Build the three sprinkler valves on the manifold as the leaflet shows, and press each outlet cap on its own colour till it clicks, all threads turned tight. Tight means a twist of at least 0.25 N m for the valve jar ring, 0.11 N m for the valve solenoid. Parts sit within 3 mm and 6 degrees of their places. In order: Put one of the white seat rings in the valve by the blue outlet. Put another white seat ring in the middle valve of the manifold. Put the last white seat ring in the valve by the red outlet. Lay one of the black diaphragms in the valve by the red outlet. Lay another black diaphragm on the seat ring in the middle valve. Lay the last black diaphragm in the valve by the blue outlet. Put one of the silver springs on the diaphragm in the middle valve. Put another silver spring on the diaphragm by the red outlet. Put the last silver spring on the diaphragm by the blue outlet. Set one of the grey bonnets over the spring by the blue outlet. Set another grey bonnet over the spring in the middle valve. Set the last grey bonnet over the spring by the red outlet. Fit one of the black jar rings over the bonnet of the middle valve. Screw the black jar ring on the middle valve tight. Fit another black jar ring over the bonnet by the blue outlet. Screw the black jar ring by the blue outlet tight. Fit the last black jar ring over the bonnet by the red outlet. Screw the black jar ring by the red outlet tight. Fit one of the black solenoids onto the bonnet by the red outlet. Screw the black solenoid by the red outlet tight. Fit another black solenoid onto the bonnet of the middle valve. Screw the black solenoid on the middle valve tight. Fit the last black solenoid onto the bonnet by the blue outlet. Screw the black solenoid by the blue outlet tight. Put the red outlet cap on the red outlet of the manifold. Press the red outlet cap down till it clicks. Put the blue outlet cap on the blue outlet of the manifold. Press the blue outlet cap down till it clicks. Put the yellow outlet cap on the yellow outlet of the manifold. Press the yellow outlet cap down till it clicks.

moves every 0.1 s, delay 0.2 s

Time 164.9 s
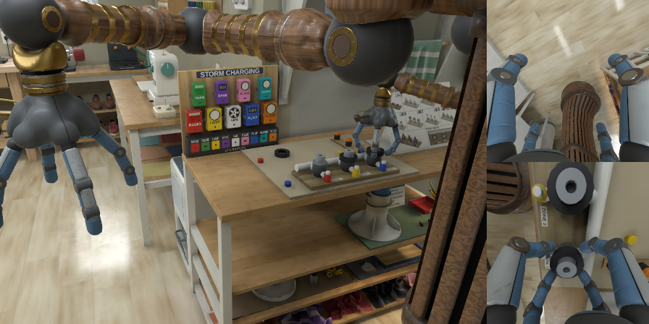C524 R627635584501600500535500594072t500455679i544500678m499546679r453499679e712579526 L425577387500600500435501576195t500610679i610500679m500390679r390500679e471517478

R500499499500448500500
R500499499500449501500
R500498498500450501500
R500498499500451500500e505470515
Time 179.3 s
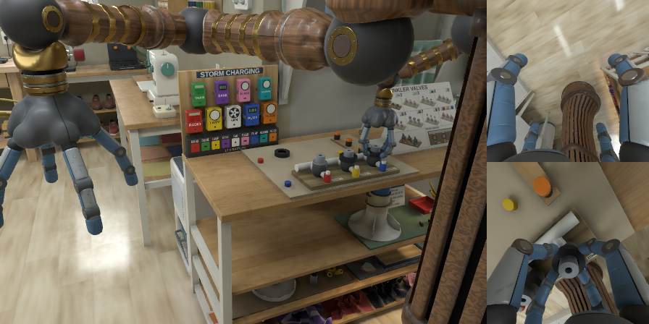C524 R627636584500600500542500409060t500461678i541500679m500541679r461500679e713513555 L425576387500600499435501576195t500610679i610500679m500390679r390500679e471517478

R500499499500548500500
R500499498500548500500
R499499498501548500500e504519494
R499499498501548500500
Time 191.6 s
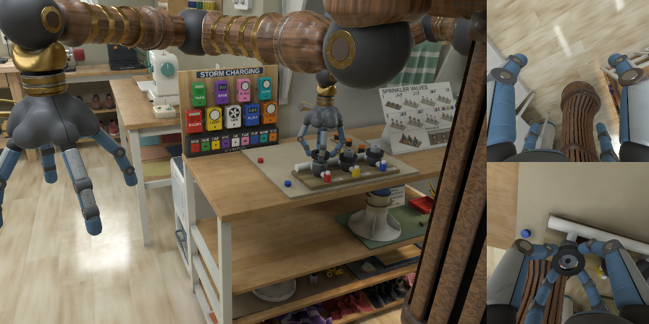C524 R569629560500600499599500488060t500461679i540500678m500541679r461500679e664521582 L425577387500600500435501576195t500610679i610500679m500390679r390500679e471518478

R500508499
R500505499
R500503499
hold
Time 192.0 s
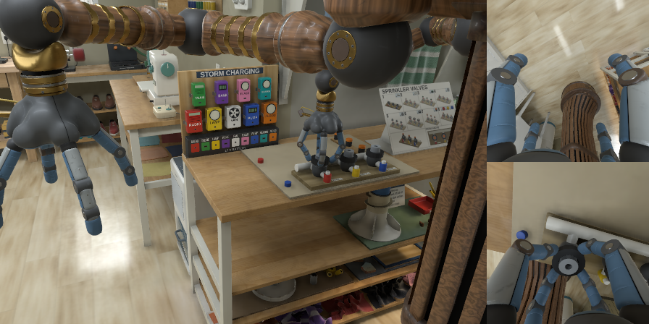C524 R569634560500600499599500488059t500462678i540500678m500541679r461500679e663524582 L425577387500600500435501576195t500610679i610500679m500390679r390500679e471518478

hold
hold
R500502499500520500500
R500502499500541500500
R500502499501548501500
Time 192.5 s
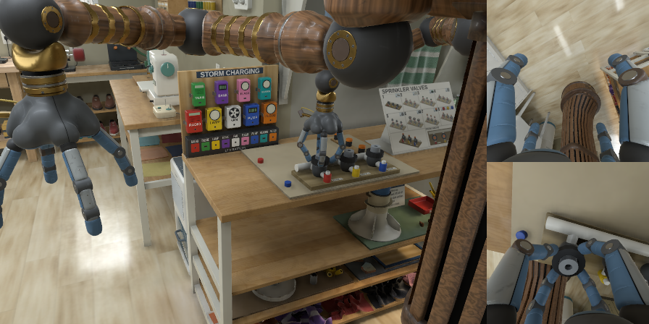C524 R569634560500600500599500488059t500462678i540500678m500541679r461500679e663524582 L425577387500600500435501576195t500610679i610500679m500390679r390500679e471518478

R500502499501549501500e506522495
R500502499500549500500
R500502499500549500500t500509497i486500495m496485495
R500502498500549500500
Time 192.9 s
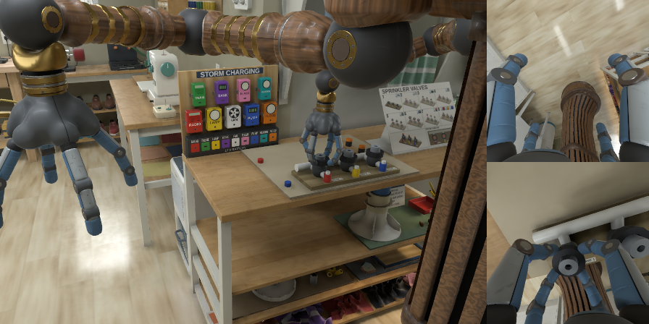C524 R569634560500600500569500428059t500462678i540500678m500541679r462501679e667533580 L425577387500600500435501576195t500610679i610500679m500390679r390500679e471518478

R500502498500549500500
R499502498501549500500
R499502498501549500500
R499502498500549500500
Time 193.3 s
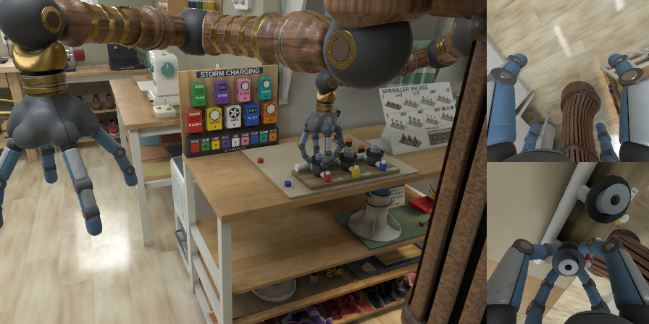C524 R569634561500600500511500401059t500461679i541499678m500540679r462500679e670544577 L425577387500600500435501576195t500610679i610500679m500390679r390500679e471518478

R499502498500550500500i486502495m496486495
R499502498500551500500e500529488
R499502498500551500500
R499502498500551500500
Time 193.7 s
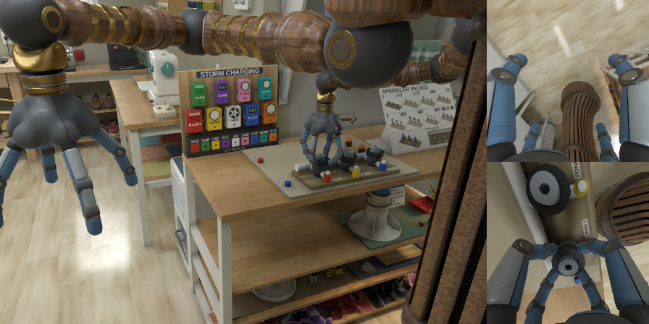C524 R569634561500600500432500426059t500461679i541499678m500540679r462500679e672556572 L425577387500600500435501576195t500610679i610500679m500390679r390500679e471518478

R499501498500551500500
R498502498501551500500m498487495r515503494
R498502498501552500500e494532482
R498501498500553500500
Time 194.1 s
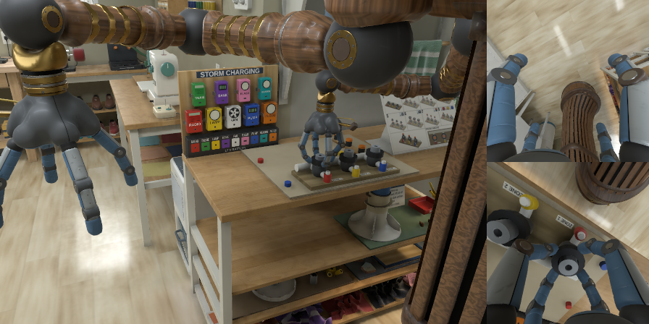C524 R569634561500600500400500496059t500461679i540499678m499540678r461499679e673570565 L425577387500600500435501576195t500610679i610500679m500390679r390500679e471518478

R498501499500553501500
R498501499500553501500
R498502499500554500500e487534475
R499502499501555500500
